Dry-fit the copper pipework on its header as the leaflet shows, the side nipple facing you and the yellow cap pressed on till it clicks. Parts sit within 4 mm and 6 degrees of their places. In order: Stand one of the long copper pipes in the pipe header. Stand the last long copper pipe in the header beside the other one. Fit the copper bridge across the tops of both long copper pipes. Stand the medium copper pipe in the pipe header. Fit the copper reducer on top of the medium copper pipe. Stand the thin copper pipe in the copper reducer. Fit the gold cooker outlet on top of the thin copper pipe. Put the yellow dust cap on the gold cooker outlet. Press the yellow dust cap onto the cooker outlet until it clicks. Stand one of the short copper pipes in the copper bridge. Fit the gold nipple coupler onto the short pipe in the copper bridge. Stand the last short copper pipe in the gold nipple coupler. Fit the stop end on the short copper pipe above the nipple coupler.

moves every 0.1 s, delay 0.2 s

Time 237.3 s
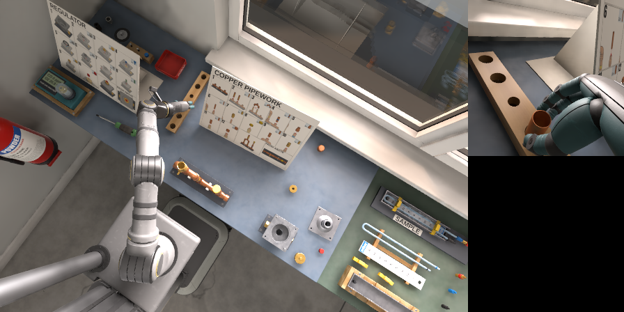C579 R455779361500591542600500499026t513520604i518559605m504559605e445692277

Rt499503500i500496500m500496500
hold
Rt500499500i500498500m500495500
Rt501503499m500500499
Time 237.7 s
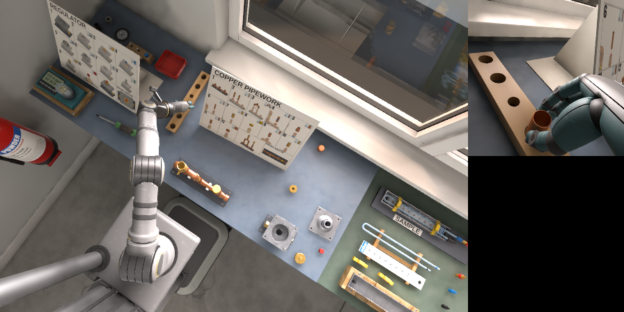C579 R455779361500591542600500499019t513524604i518555605m504555605e445692277

Rt501507498i499498499m500500499
hold
Ri500497499m500498500
Rt500505499i500496499
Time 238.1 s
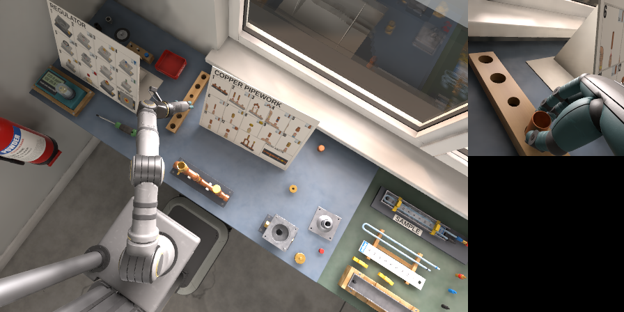C579 R455779361500591542600500499017t513524604i518554605m504554605e445692277

hold
Rm500498499
hold
hold
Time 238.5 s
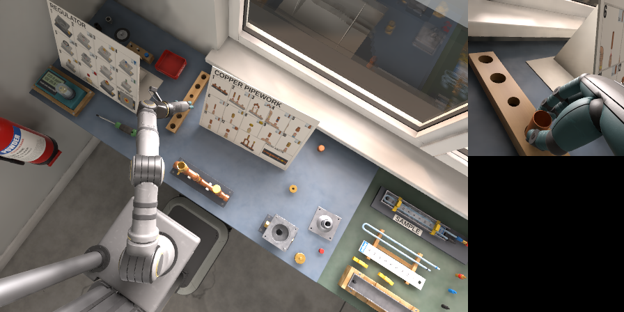C579 R455779361500591542600500499016t513525604i518554605m503554605e445692277

R501491500
R501483499
R502478497500501500500
R503477493500503500500
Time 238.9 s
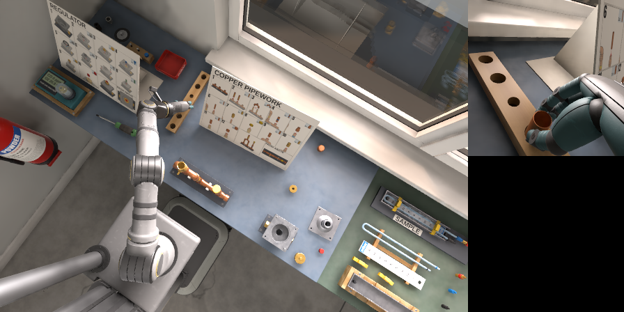C579 R455778361500591542600500499016t513524604i518554605m503554605e445691277

R504473485501507500500
R506466476501511500500
R508457467501514500500
R510450462501516500500
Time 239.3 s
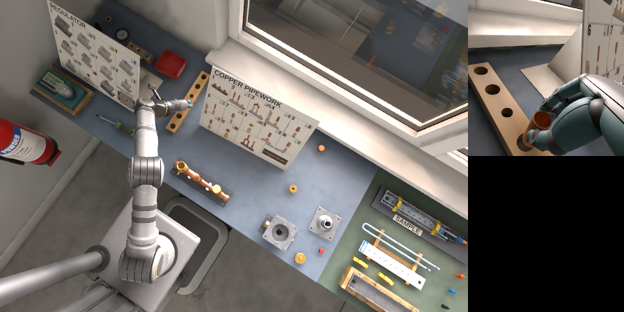C579 R455771359502590543600500496016t513524604i518554605m503554605e446686275

R511446460501517500500
R511443459500516500500
R510442459500515500500
R510442459500514500500
